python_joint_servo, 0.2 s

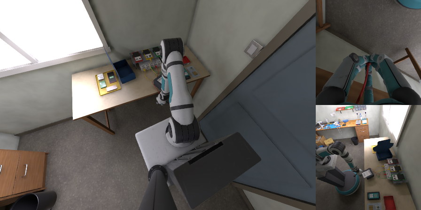R joints 18 59 122 -15 -20 -68, 477 -108 738, 31 -1 -95, 40 91 13, 5, tips 0 -9 145, 9 -3 145, 7 9 147, -6 9 145, -11 -4 146. Torso joints 769. Base. Camera 0 158 1696, 41 -21 -89, -44 -90 0
arm.servo_j([0.306, 1.037, 2.129, -0.267, -0.346, -1.178])
arm.gripper.move(0.005)
arm.move_thumb(0.000, -0.009, 0.145)
arm.move_index(0.009, -0.003, 0.145)
arm.move_middle(0.007, 0.009, 0.147)
arm.move_ring(-0.006, 0.009, 0.145)
arm.move_little(-0.011, -0.004, 0.146)
torso.move(0.769)
base.move(0.000, 0.000, 0.000)

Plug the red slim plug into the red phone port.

arm.servo_j([0.307, 1.017, 2.152, -0.306, -0.343, -1.148])
arm.gripper.move(0.029)
arm.move_thumb(0.000, 0.015, 0.126)
arm.move_index(-0.024, 0.008, 0.114)
arm.move_middle(-0.017, -0.022, 0.112)
arm.move_ring(0.014, -0.020, 0.115)
arm.move_little(0.024, 0.009, 0.113)
